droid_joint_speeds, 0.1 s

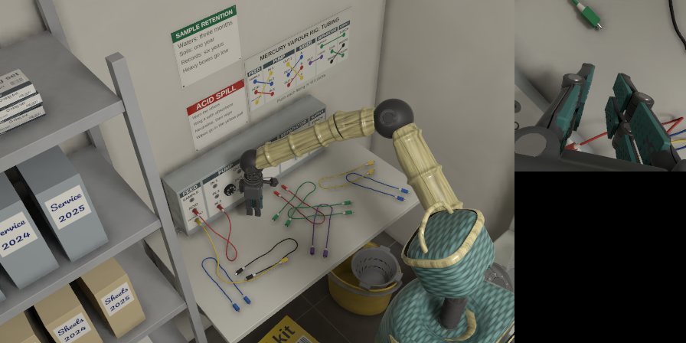R joints 126 16 38 87 -46 -58 3, 841 -75 93, 3 3 -100, -62 79 1, 26. Torso joints 576. Base. Camera -166 687 1539, 56 -44 -71, -67 -74 -7

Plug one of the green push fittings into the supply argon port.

[-0.01, 0.20, 0.08, 0.15, -0.20, -0.06, -0.64, 0.77, 0.002, 0.000, 0.000, 0.00]
